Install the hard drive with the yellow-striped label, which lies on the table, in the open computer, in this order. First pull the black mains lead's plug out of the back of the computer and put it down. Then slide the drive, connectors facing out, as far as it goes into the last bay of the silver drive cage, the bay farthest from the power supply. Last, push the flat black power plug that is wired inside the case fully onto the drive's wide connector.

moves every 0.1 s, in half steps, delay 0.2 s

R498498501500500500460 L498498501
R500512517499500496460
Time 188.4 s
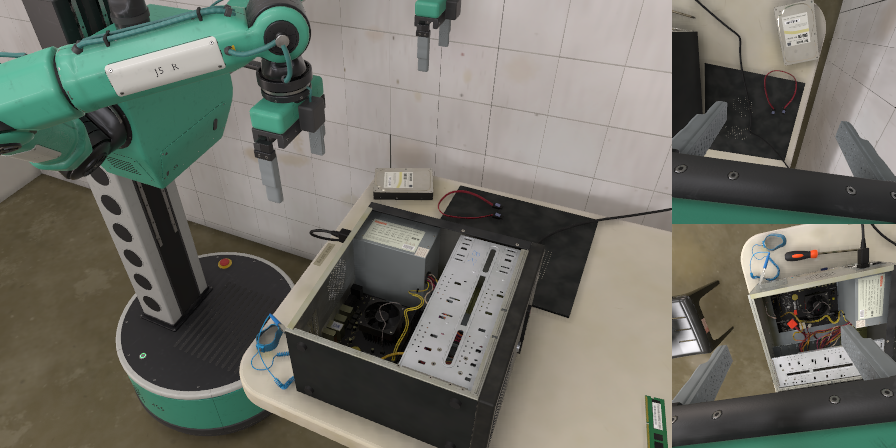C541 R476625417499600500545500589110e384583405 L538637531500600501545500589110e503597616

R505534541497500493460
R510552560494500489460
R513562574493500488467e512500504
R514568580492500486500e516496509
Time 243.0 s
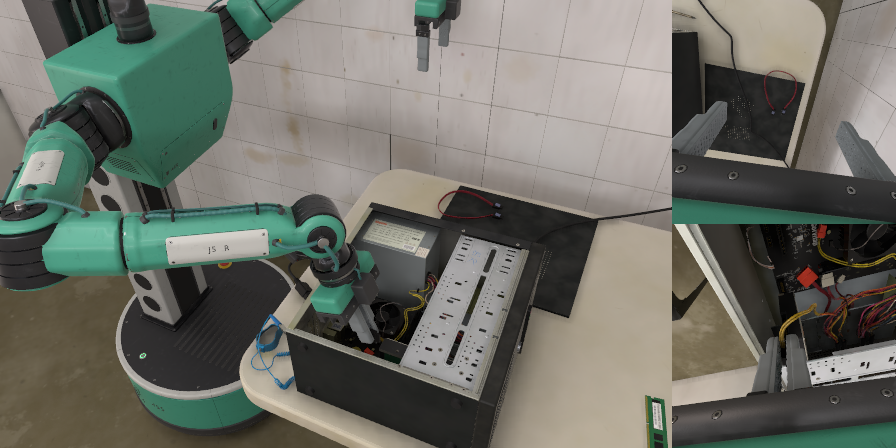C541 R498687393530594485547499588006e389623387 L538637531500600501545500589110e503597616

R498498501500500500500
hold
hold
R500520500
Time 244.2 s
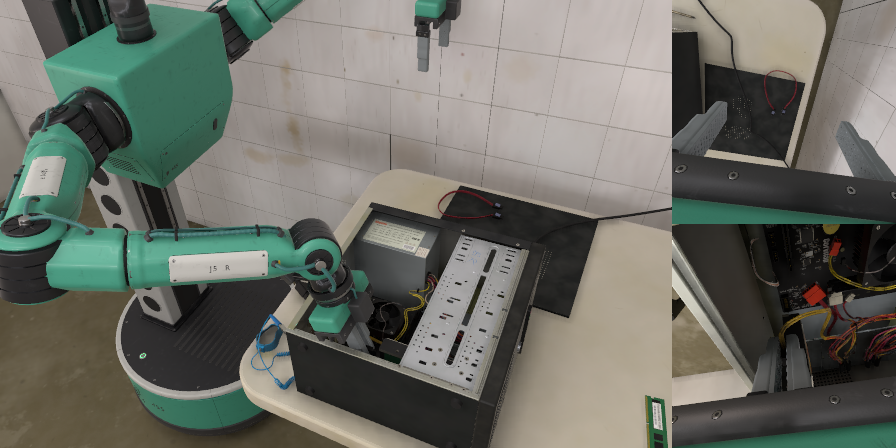C541 R497697393531594485544500590006e390628386 L538637531500600501545499589110e503597616

hold
R501498502
R503498503
R502498506
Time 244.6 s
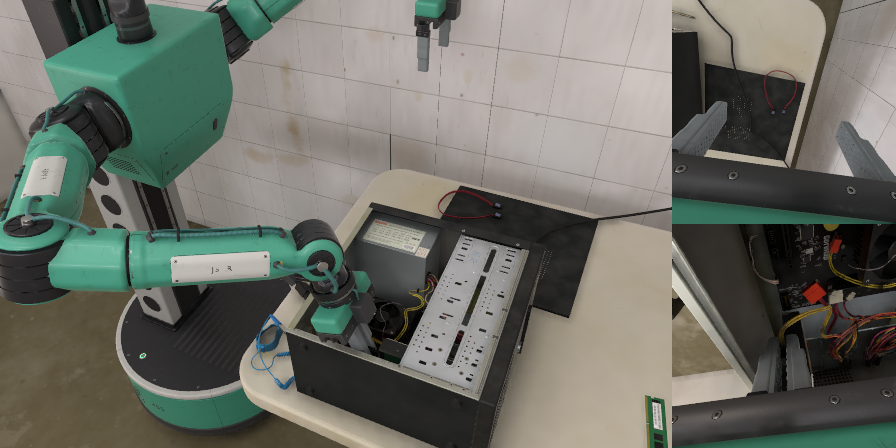C541 R498697393531594485544500590006e390628386 L538637531500600501545499589110e503597616

hold
hold
R498498501
hold
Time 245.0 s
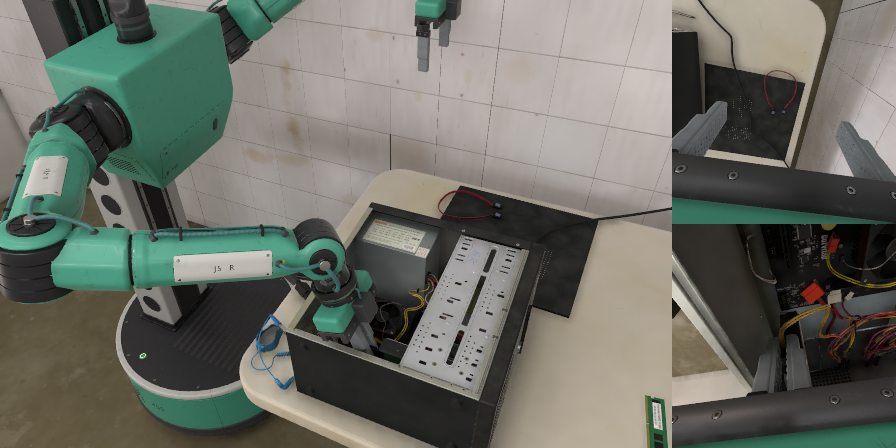C541 R498697393531594485544500590006e391628387 L538637531500600501545500589110e503597616

R500498500
hold
R502498499
hold
R502498499
hold
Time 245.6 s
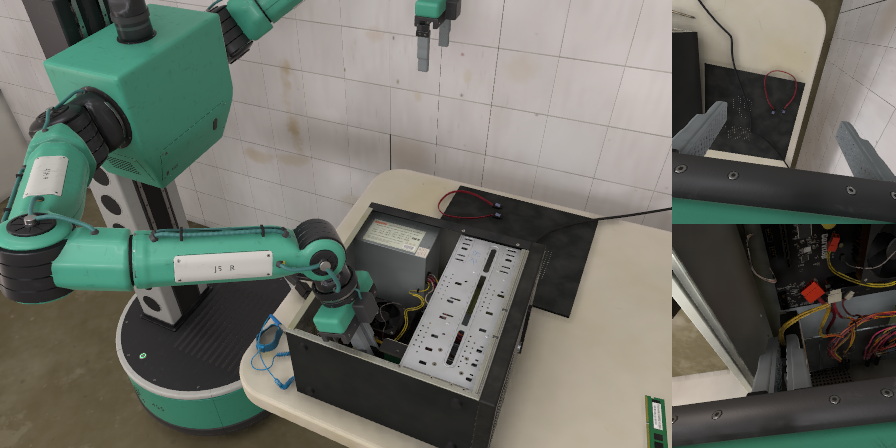C541 R499697393531594485543500590006e391628387 L538637531500600501545500589110e503597616

R502498499
hold
hold
hold
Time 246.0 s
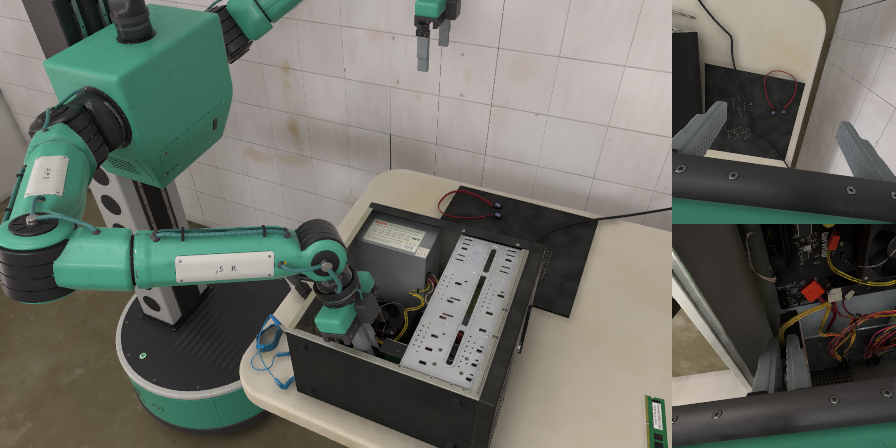C541 R499697393531594485543500590006e391628387 L538637531500600501545500589110e503597616

hold
R502498499
hold
R503498501
hold
R502496499
hold
R501496497
R501498497
hold
R503500501
hold
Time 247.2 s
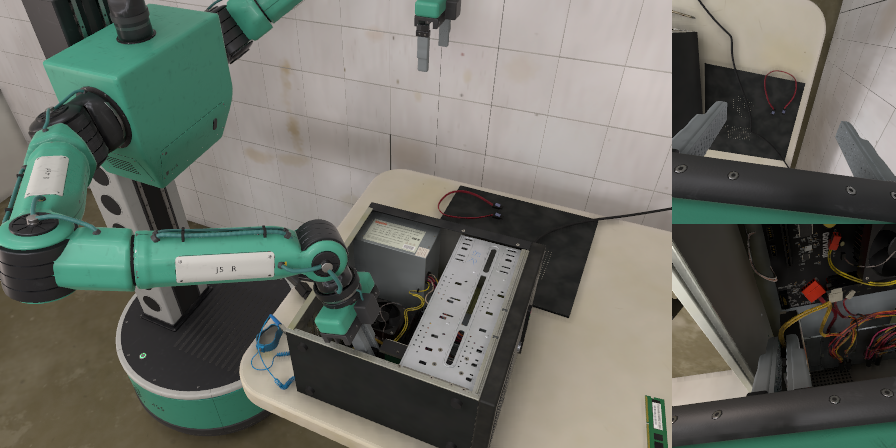C541 R499697393530594485543500590006e391628387 L538637531500600501545499589110e503597616

R503502501
R503502501
R503500503
R504498505
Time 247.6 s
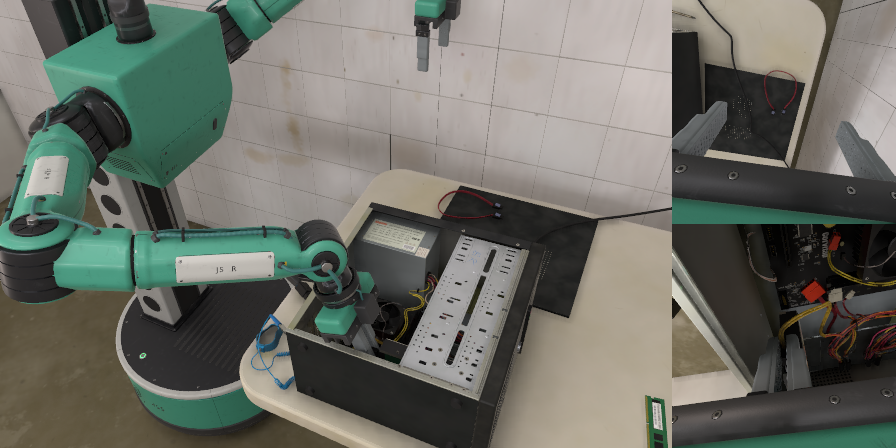C541 R499698393531594485544500590006e392628387 L538637531500600501545500589110e503597616

hold
R503494503
hold
R503492501
R503488501
hold
